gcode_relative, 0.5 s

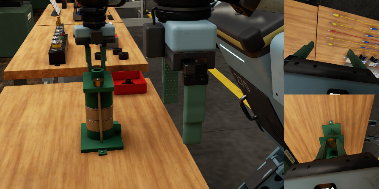R 524 -155 207, 0 1 -100, -99 -13 0, 29. L 419 458 327, 0 0 -100, 0 100 0, 110. Base. Camera 520 867 516, -12 -92 -37, -99 13 -1

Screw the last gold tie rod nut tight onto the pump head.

T1 G91 G1 X0.2 Y1.1 Z1.8 A0.1 B-0.3 C-8.5 S21.2
